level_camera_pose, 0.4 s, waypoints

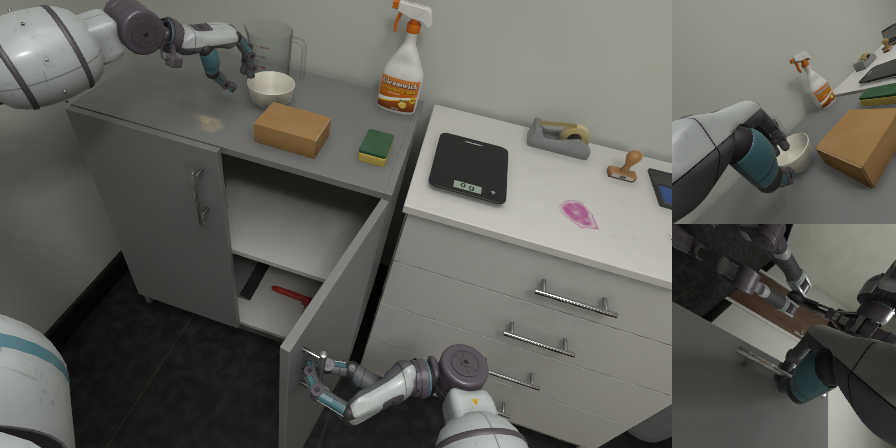R 34 716 342, -85 5 53, -53 -2 -85, 0, tips 22 55 151, 32 65 155, 7 61 151. L -175 492 926, 32 90 30, -65 44 -62, 30, tips 21 -33 153, 30 -84 155, 5 -83 155. Camera 1450, 7 72 70, 99 -10 0
R509679335415505553447498415000t500500500i500500500m500500500 L456623481532590530435544438030t500500500i500500500m500500500

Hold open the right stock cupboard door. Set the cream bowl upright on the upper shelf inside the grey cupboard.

R509679336415505553447499415000t504524488i497477489m500496498 L462635490531590531436544438030t499501500
